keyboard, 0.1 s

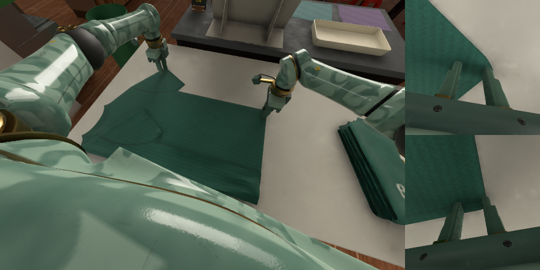R 264 469 339, 1 100 -1, 28 0 96, 30. L -198 467 597, 1 100 0, 28 -1 96, 34. Base. Head 24 64. Camera 488, 0 90 44, 100 0 0

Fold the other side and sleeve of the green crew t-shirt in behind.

R> r1
